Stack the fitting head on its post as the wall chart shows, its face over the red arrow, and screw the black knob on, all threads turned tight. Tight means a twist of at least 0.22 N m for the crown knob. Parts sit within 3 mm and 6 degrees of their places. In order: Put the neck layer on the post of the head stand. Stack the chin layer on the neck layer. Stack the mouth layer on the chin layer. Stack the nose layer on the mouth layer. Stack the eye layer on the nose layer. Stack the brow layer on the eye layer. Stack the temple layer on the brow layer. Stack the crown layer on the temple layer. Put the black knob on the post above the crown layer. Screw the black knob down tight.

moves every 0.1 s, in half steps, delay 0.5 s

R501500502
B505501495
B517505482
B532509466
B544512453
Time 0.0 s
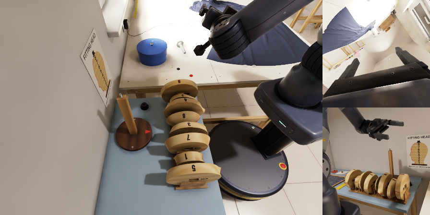C552 R547556391517519597412459524110e601492349

B550514446
B549514447
B542511454
B530508466
R505498504 B515504483
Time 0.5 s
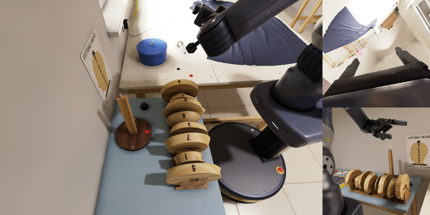C552 R539556394526519595415459532110e588492347

hold
hold
hold
hold
hold
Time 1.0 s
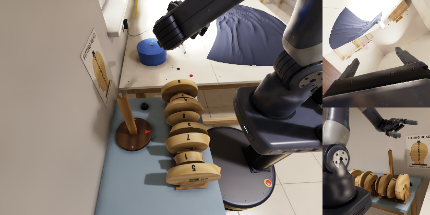C552 R527557400540518590420459544110e569491346

hold
R497504490499496508460
R492508479497492517460
R487510468496488525460
R485514462495486531460
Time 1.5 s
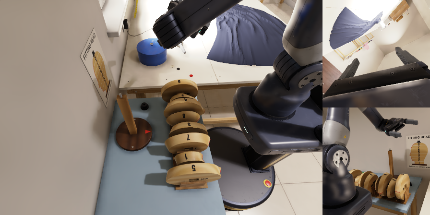C552 R527556400540519590420459544110e569492346

R487514458493486532460
R487516458490488531460
R488516455489488532468
R488516452489488532500
R490514451488490531500
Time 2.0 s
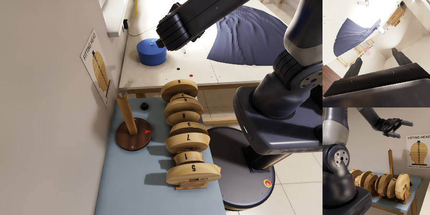C552 R525559393528527592425446539082e574490344

R493514451485490530500
R491516450483490532500
R495516447482492530500
R495516447482492530500
R499516447479492529500
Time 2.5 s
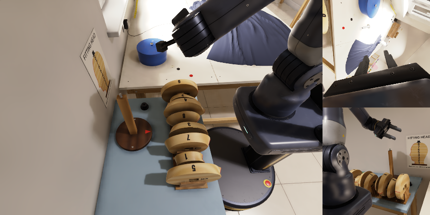C552 R521563380507541591440429537041e583487341

R501514446478494528500
R502514444478496528500
R501514443477496526500
R504514443474494526500
R508514443473496524500
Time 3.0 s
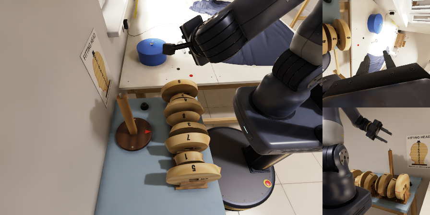C552 R519567365486555582459421546041e592486341

R511512443472498522500
R512512440471498521500
R514512441469498519500
R517510441468498518500
R517510441468498518500
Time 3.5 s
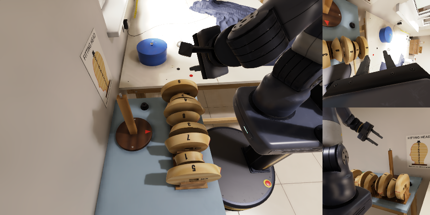C552 R520571348467566567476425562041e601485344

R520510442467500516500
R524508441466500514500
R527508444466500511500
R528508443465500510500
R531506444465500505500
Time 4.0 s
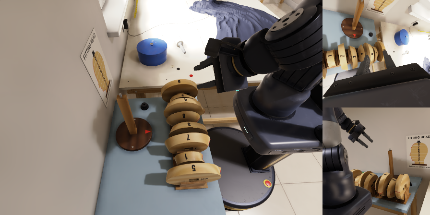C552 R525574331452575546488443581041e608485349

R533504447465502505500
R534504451466502504500
R534504454467502501500
R528502463473502500500
R520500473480500499500
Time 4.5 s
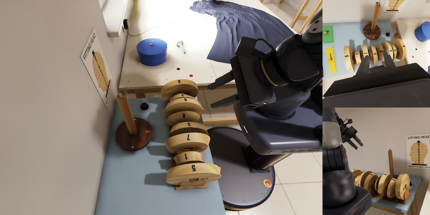C552 R532576315444580521493471595041e614486357

R511500485
R503500498497500500500
hold
hold
hold
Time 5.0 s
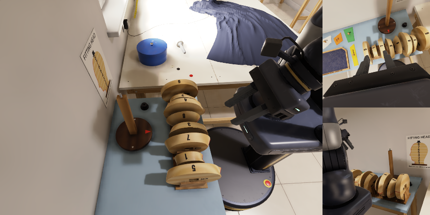C552 R541577303443582499495498600041e617487364

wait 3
R498502501
R498512501e500512500
R500524503e501526502
R500536503e501536502
R500544500e498538497
R500550500e495540493
R500546500e499540498
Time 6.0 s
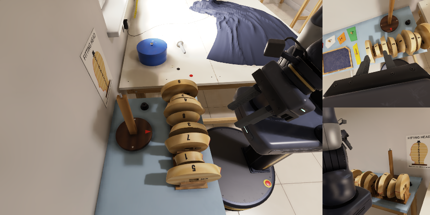C552 R541577302443582498495499600041e617488364

R500540503e501542502
R500538503e501542502
R500538500e501540502
R500540500e500542500
R498542501e500540500
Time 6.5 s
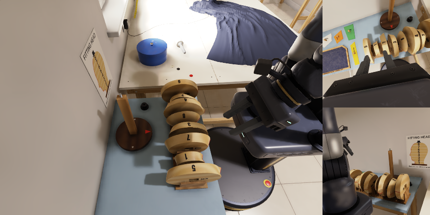C552 R541589303443582498495499600041e616499363

R500542503e500542500
R501540502e501542502
R500538500e501542502
R500540500e500542500
R498540501e501542502
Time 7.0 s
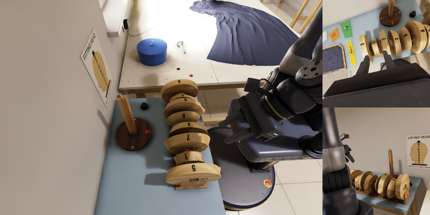C552 R541600303443582498495499600041e616510363

R498532501e503542505
R500520500e505534507
R501508502
hold
hold
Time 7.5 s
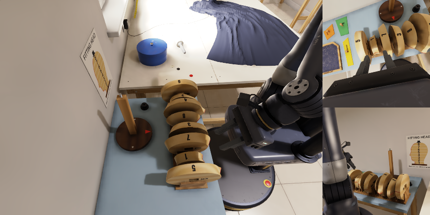C552 R541612303443582498495499600041e616522364

hold
hold
R489516495
R480532489
R475540488497500500500
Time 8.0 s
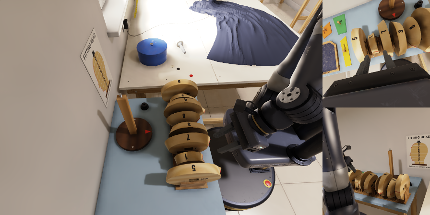C552 R541615303443582498495499600041e617526365

R472544488
R467550491
R463554497
R463554499
R466548500
